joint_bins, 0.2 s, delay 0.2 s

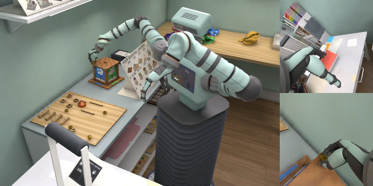R joints 81 122 -114 88 -110 38 -135, 279 -741 171, 0 1 -100, 52 -85 -1, 18, tips 12 23 104, 20 53 105, 5 54 105. L joints 114 80 -65 97 131 -113 82, 470 259 512, 0 0 -100, -100 0 0, 81, tips 13 10 103, 18 -89 104, 3 -90 105. Torso joints 308. Base. Camera 952 886 1036, -46 -69 -55, -83 55 0

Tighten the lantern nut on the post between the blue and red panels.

123 107 140 110 118 195 165 7 128 130 128 128 128 128 128 127 128 128 128 128 128 128 128 128 255 128 128 128 128 128 128 128 128 128 128 128 128 128
